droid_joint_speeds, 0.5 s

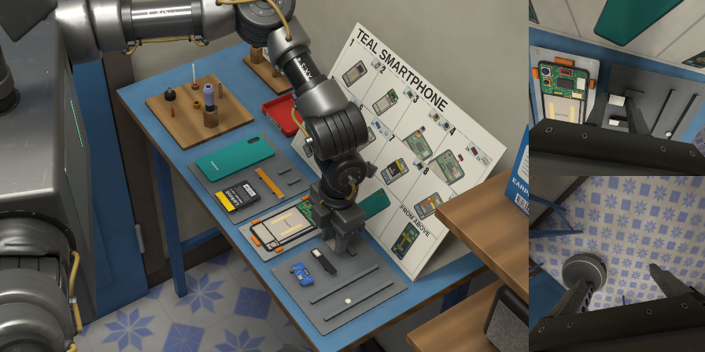R joints -15 121 7 119 -66 21 130, 372 -516 1058, 0 0 -100, 0 -100 0, 110. L joints 94 2 -124 81 -57 9 11, 545 64 837, 0 0 -100, 35 -94 0, 33. Torso joints 746. Base. Camera 260 -795 1939, 12 69 -72, 98 -19 -1

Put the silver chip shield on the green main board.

[0.04, 0.03, 0.01, -0.01, -0.03, 0.06, -0.01, 0.00, 0.08, 0.06, 0.13, 0.09, -0.14, 0.02, 0.60, 0.70, -0.023, 0.000, 0.000, 0.000]
